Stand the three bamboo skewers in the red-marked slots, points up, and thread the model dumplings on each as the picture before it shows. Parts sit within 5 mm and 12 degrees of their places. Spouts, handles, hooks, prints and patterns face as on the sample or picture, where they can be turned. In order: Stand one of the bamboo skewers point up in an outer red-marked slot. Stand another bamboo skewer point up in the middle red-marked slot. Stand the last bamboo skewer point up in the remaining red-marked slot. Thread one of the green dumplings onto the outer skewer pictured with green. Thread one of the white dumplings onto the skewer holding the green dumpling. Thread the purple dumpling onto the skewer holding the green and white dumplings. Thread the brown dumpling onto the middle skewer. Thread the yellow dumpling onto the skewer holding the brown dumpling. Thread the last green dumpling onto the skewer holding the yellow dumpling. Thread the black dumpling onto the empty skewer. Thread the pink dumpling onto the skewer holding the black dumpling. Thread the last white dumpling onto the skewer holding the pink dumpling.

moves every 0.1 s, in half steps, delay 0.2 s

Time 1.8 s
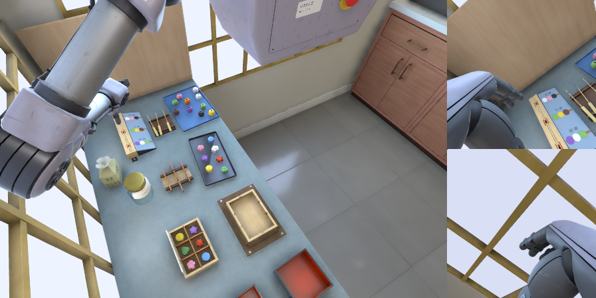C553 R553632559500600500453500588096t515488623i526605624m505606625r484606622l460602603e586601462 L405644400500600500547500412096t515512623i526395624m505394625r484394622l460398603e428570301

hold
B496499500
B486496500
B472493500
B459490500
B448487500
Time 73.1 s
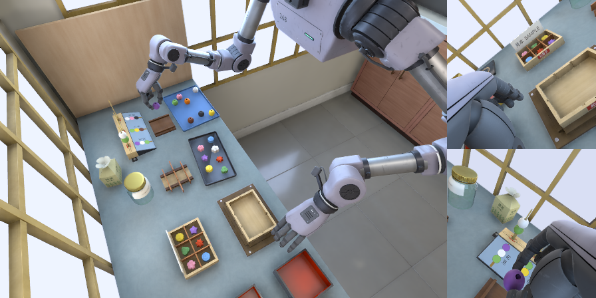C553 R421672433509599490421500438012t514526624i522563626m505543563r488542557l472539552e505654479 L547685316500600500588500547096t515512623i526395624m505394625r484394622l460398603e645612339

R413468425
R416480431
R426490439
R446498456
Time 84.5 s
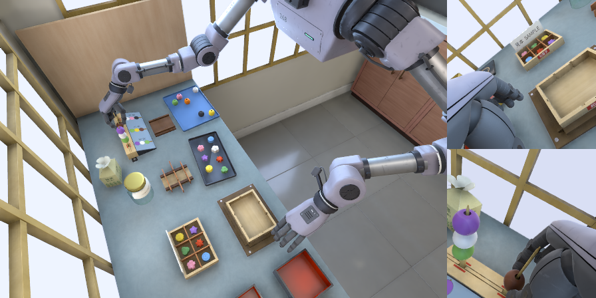C553 R385690425512597481416500445013t515526625i522563625m505545563r488543555l472540551e477636469 L547685316500600500588500547096t515512623i526395624m505394625r484394622l460398603e645611339

R498500502
Rt500499500i500501500
R500496500i500501500
R500482500t500495500i500505500m500500501r500500501
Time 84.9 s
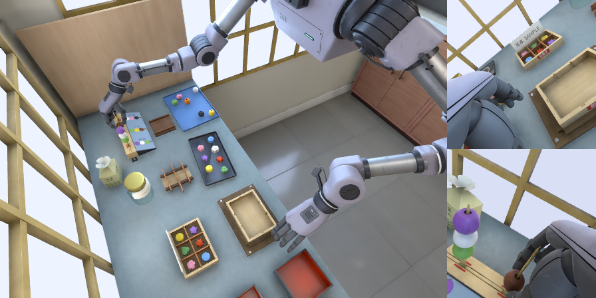C553 R385690425512597481417500444016t515524625i522565626m505545563r488543555l472540551e477635469 L547685316500600500588500547096t515512623i526395624m505394625r484394622l460398603e645611339

R500464500500502500500t500493500i501509500m500499505r500498505l500499504
R500438500t500492500i501511500m500498507r500499505l501498505
R502414500t501495500m500498508r500499505l501498506
R512404504m500500506r500499505l500499504
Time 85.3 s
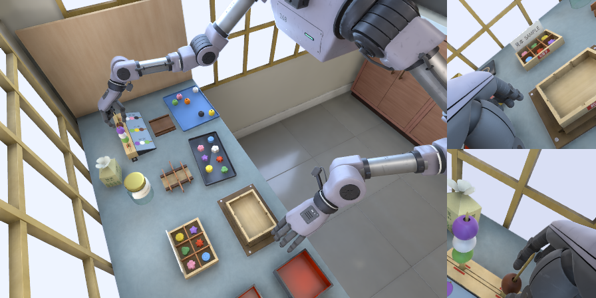C553 R385685425512597481416500445024t514519625i523571626m505544566r488542558l473539553e477636469 L547685316500600500588500547096t515512623i526395624m505394625r484394622l460398603e645611339

R532412511m500501504r500499505l500500503
R567452522502500498500r500499504l500500502
R599500532m500500502
R615528536502500500500t500501500m500500501
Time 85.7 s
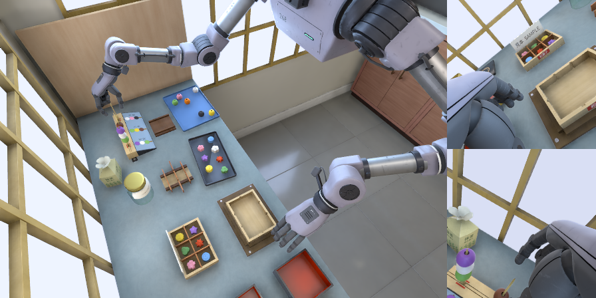C553 R390666427511598481416499446030t515515625i523577626m505544573r489541564l473538558e481640473 L546685316500600500588500547096t515512623i526395624m505394625r484394622l460398603e645611339

R615534538
R613534536502498500500
R613534536504498500500
R613534536
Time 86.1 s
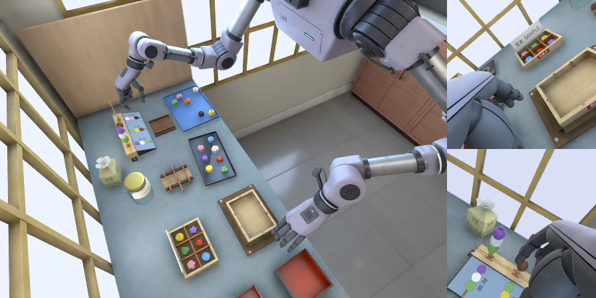C553 R413670435510598483416499446030t515516625i523577626m505544574r489540566l473537559e502653484 L547685316500600500588500547096t515512623i526395624m505394625r484394622l460398603e645611339

R615534538502500500500
R609534538504500500500
R609534536504498500500
R613534536504498502500
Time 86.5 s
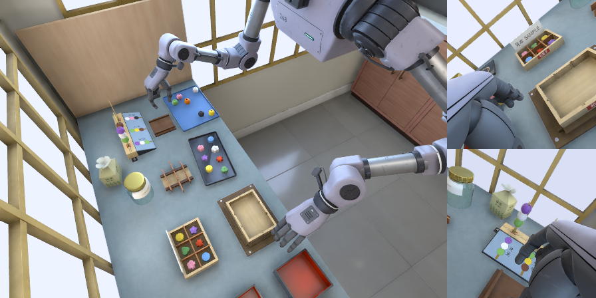C553 R437677443509598485416499446029t515516625i523577626m505544574r489540566l473537559e526657494 L547685316500600500588500547096t515512623i526395624m505394625r484394622l460398603e645611339

R611534536
R607536536502500500500
R603542534502500500500
R589552529502500500500
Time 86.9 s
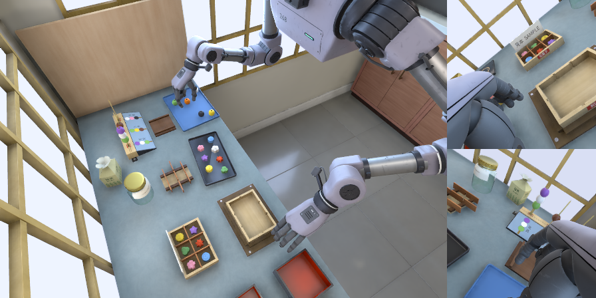C553 R461685452508599488416500445029t515516625i523577626m505544574r489540566l473537559e554654500 L547685316500600500588500547096t515512623i526395624m505394625r484394622l460398603e645611339

R569558523502500500500
R538552513
R516540505
R504522500
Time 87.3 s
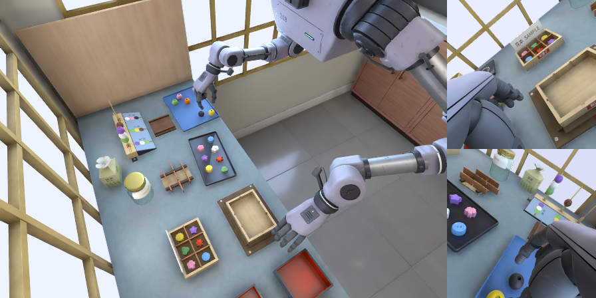C553 R478696458507599489416500445029t515516625i523577626m505544574r489540566l473537559e572647502 L547685316500600500588500547096t515512623i526395624m505394625r484394622l460398603e645611339

hold
hold
hold
R498514500t500504500i500496500
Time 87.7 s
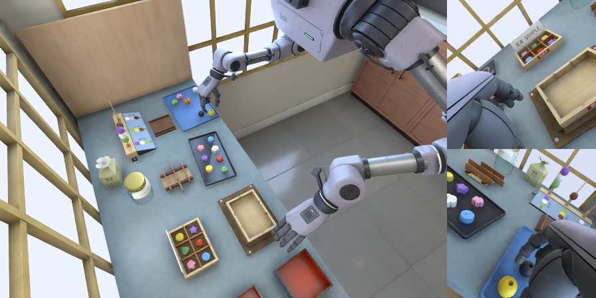C553 R479700458507599489416500445029t515516625i523577626m505544574r489540566l473537559e572647502 L547685316500600500588500547096t515512623i526395624m505394625r484394622l460398603e645611339

R496530500t500505500i500494500
R498532500t500505500
R500524500t499505500i499494500
R500514500t499505500i499494500
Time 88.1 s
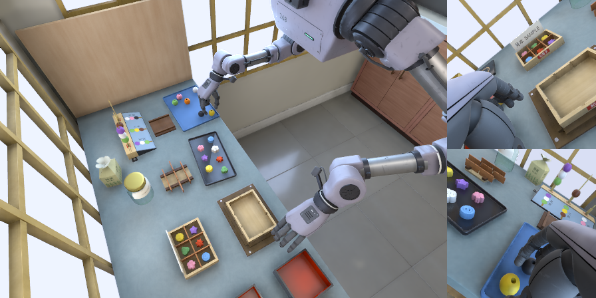C553 R479704458507599489416500445023t515520625i523572626m505544574r489540566l473537559e571647502 L547685316500600500588500547096t515512623i526395624m505394625r484394622l460398603e645611339

R500506500t500505500i500494500
Rt500505500i499494500
Rt500506500i499494500
Rt500507500i499493500
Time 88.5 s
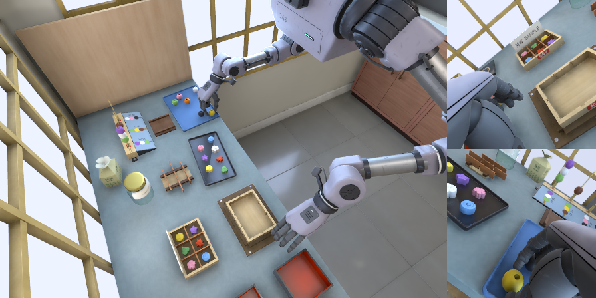C553 R479706458507599489416500445015t515524625i522565626m505544574r489540566l473537559e571647502 L547685316500600500588500547096t515512623i526395624m505394625r484394622l460398603e645611339

Rt500505499i500496499
Rt501509497i500493497m500500498r500500499l500500499
R500500498t501514496i499489495m500500497r500500497l500500497
R500482498i499488495m500500497
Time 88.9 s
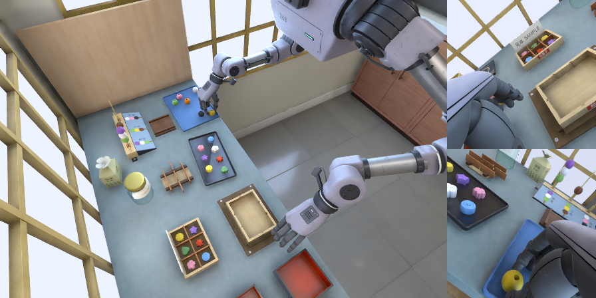C553 R479706458507599489416500445013t515525625i522563626m505544574r489540566l473537559e571647502 L547685316500600500588500547096t515512623i526395624m505394625r484394622l460398603e645611339

R496460498t502513497i499487496m500500497r500500497
R478436495m500500497r500500497l500500498
R454422490m500500497l500500498
R423424483i499488496m500500497r500500497l500500498
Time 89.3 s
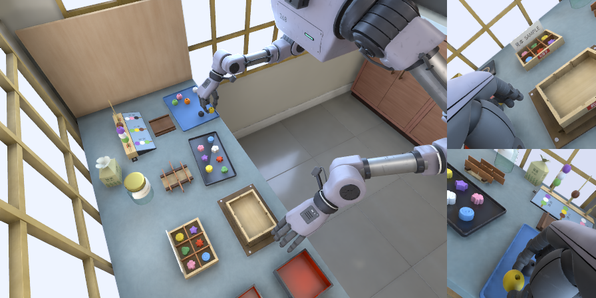C553 R477698457507599489416500445012t514526624i522563626m505544570r489540562l473537556e570648502 L547685316500600500588500547096t515512623i526395624m505394625r484394622l460398603e645611339

R399436478m500500497r500501497l500501498
R387448474
R383456474t504513497m500500497r500501498l500501498
R383460472
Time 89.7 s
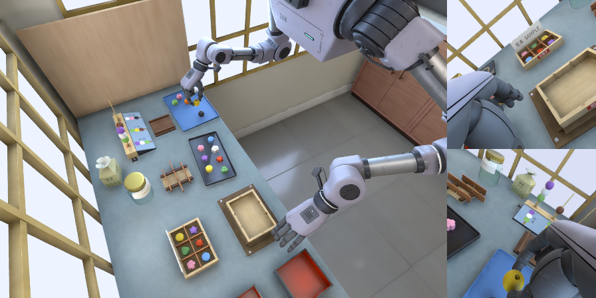C553 R457684453507599489416500445012t514526624i522562626m505544566r488541558l473538553e546656501 L547685316500600500588500547096t515512623i526395624m505394625r484394622l460398603e645611339

R383460474m500501498r500501498l500501498
R383460474
R383460474
R381460472
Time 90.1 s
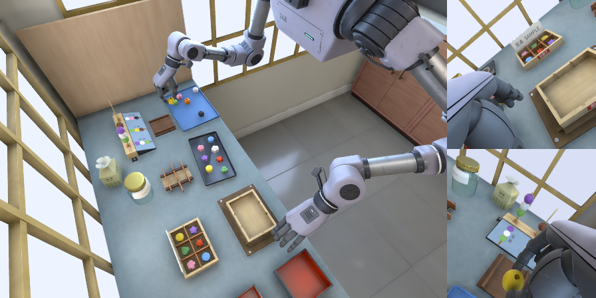C553 R432675447508599489416501445013t515526625i522563626m505545564r488542556l472539551e518656495 L547685316500600500588500547096t515512623i526395624m505394625r484394622l460398603e645611339

R381462470
R383466466
R383472460
R396484454
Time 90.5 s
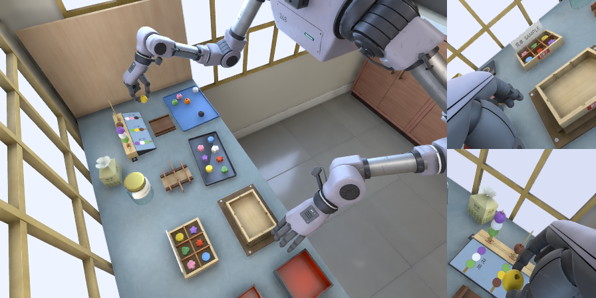C553 R406667440508599489416501445013t515526625i522563626m505545563r488542556l472539551e493648484 L547685316500600500588500547096t515512623i526395624m505394625r484394622l460398603e646611339

R410494455
R435500462
R461504473
R485506485
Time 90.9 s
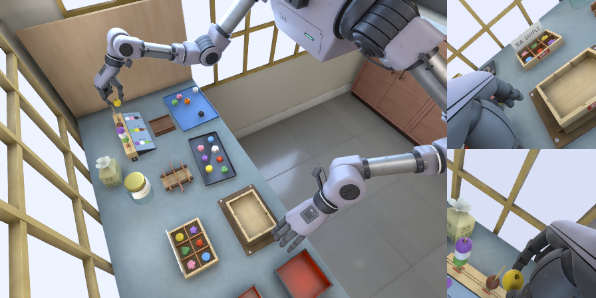C553 R386665430508599489416501445013t515526625i522563626m505545563r488542556l472539551e477637471 L546685316500600500588500547096t515512623i526395624m505394625r484394622l460398603e645612339

hold
hold
R500500500
R500500498
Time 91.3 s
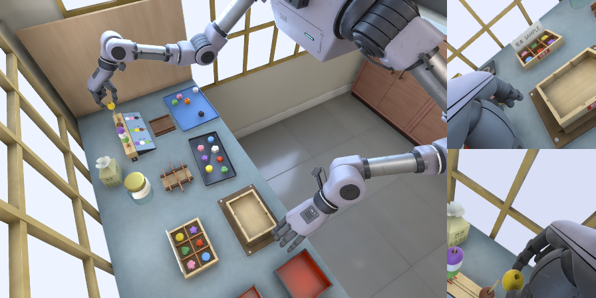C553 R384665429507599489416500445013t515526625i522563626m505545563r488542556l472539551e476635469 L547685316500600500588500547096t515512623i526395624m505394625r484394622l460398603e645611339

R500502492
R502504488
R505504486
R505504486
R502506490
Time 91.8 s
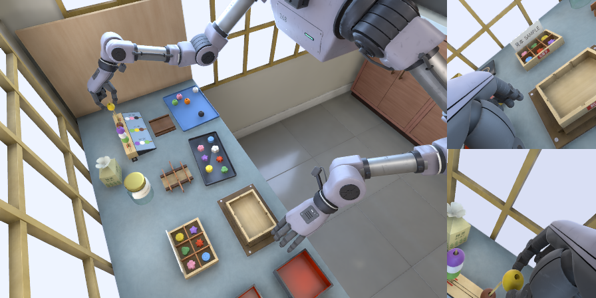C553 R385666427507599489416500445013t515526625i522563626m505545563r488542556l472539551e477635468 L547685316500600500588500547096t515512623i526395624m505394625r484394622l460398603e645611339

R500508496
R500514500
R500520500
R500530500
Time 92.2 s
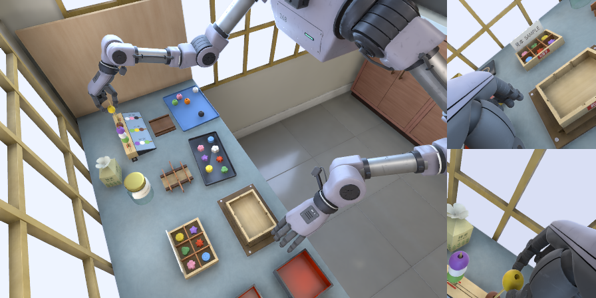C553 R385667425507599489416500445013t515526625i522563626m505545563r488542556l472539551e477636467 L547685316500600500588500547096t515512623i526395624m505394625r484394622l460398603e645611339

R500540500
R500552500
R500558500
R500546500
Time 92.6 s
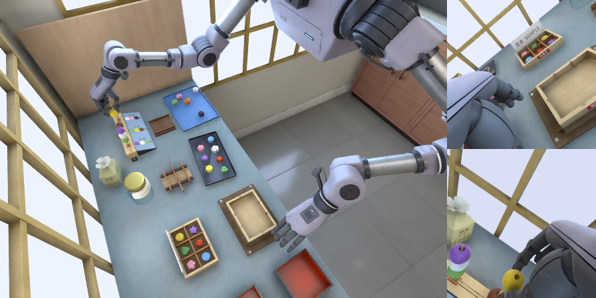C553 R385674425507599489416500445013t515526625i522563626m505545563r488542556l472539551e478636467 L547685316500600500588500547096t515512623i526395624m505394625r484394622l460398603e645611339

R500530500
R500514500
hold
hold
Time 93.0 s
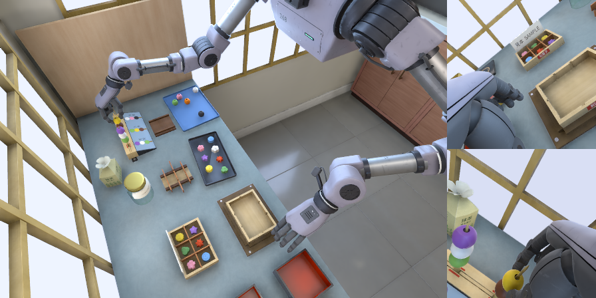C553 R385683425507599489416500445013t515526625i522563626m505545563r488542556l472539551e479637466 L547685316500600500588500547096t515512623i526395624m505394625r484394622l460398603e645611339

hold
R500500500t501507499i499494498
R500502500500498500500t500499500i500499500
Ri500501500
hold
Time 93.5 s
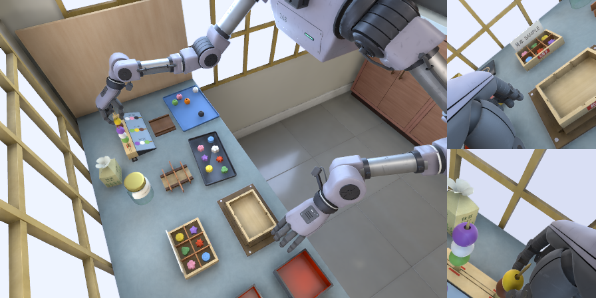C553 R385684425507599489417500445014t515525625i522563626m505545563r488542556l472539551e479637466 L547685316500600500588500547096t515512623i526395624m505394625r484394622l460398603e645611339

Rt501500500i500501500
R500498500t500499500i500501500
R500482500t500495500i500505500m500500501
R500460500500502500500t500492500i501510500m500499505r500499505l500499504
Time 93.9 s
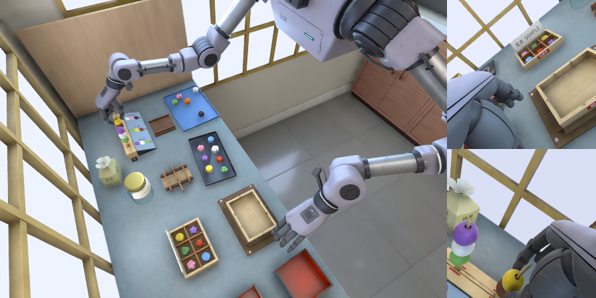C553 R385683425507599489417500445016t515524625i522565626m505545563r488542556l472539551e479637467 L547685316500600500588500547096t515512623i526395624m505394625r484394622l460398603e645611339

R500432500t500491500i501512500m500498507r500497506l501498505
R506416506t500495500i501508500m500499507r500498508l501498505
R531436533500504500500m500500506l500499504
R564480564500508500500r500500504l500500503
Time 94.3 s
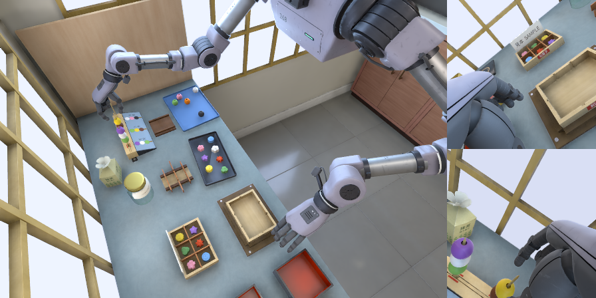C553 R386670425507599489416500445029t515515625i523576626m505543570r489540562l473537556e478636467 L547685316500600500588500547096t515512623i526395624m505394625r484394622l460398603e645611339

R583520581500510498500t500501500
R585540583500510498500
R583544583500512498500l500500501
R587548585500514498500
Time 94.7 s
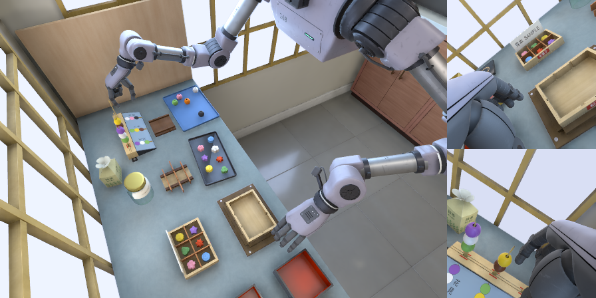C553 R400671441506599489413500451030t515516625i523577626m505543574r489540566l473537559e492648483 L547685316500600500588500547096t515512623i526395624m505394625r484394622l460398603e645611339

R585548585500514498500
R581546583500514500500
R581548583500512500500
R581554579500512498500
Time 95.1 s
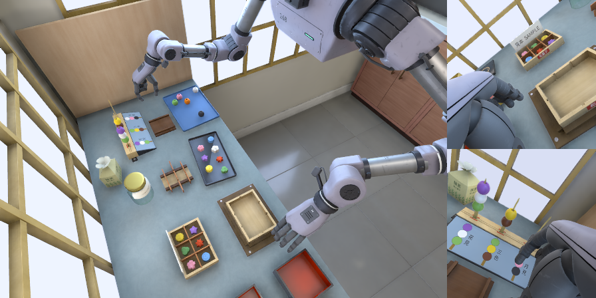C553 R418681459505599488408500461029t515516625i523577626m505543574r489540566l473537559e511652506 L547685316500600500588500547096t515512623i526395624m505394625r484394622l460398603e645611339

R568562567500510498500
R550566550500508500500
R531558531
R513544515
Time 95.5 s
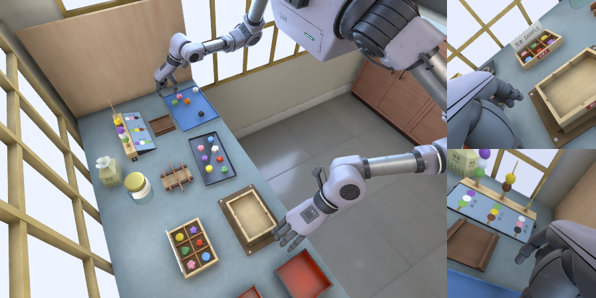C553 R433694474504599488405500468029t515516625i523577626m505543574r489540566l473537559e527648524 L547685316500600500588500547096t515512623i526395624m505394625r484394622l460398603e645611339

R502524504
hold
hold
hold
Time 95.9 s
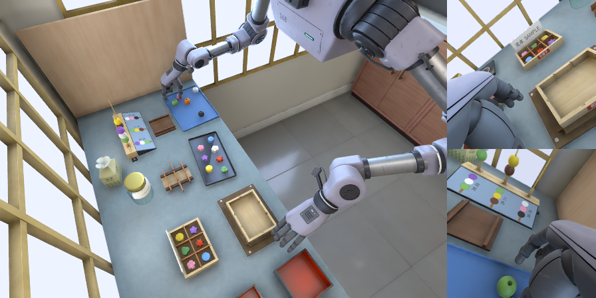C553 R435700476504599488405500469029t515516625i523577626m505543574r489540566l473537559e530648525 L547685316500600500588500547096t515512623i526395624m505394625r484394622l460398603e645611339

R498514498t500504500i499496500
R498530498t500505500i499494500
R498532498t500505500i499494500
R500524500t500505500i499494500
R500514500t500505500i499494500
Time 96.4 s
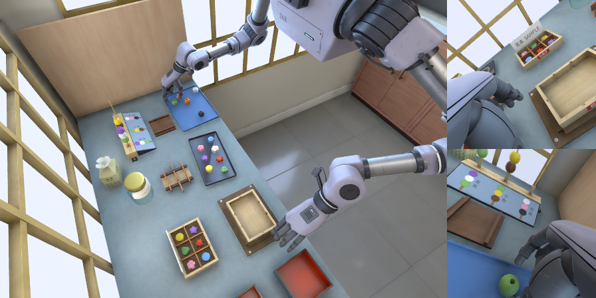C553 R435704476504599488405500469023t515520625i523573626m505543574r489540566l473537559e530650522 L547685316500600500588500547096t515512623i526395624m505394625r484394622l460398603e645611339

Rt500505500i499493500
Rt500505500i499493500
Rt500506500i499493500
Rt501504499i500496499
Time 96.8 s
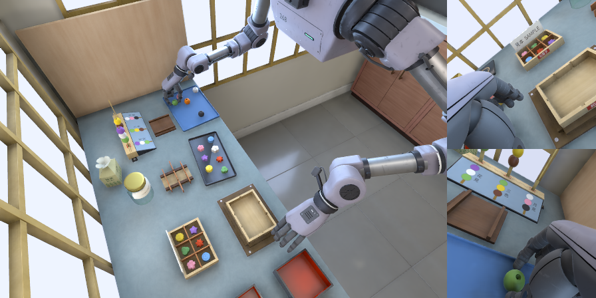C553 R435706475504599488405500469015t515525625i522565626m505543574r489540566l473537559e530650521 L547685316500600500588500547096t515512623i526395624m505394625r484394622l460398603e645611339

Rt501508498i499492497m500500499r500501499l500500499
Rt502512496i499488495m500500497r500500497l500500497
R500498502t501513497
R500482500t502514497i499487496m500500497r500500497
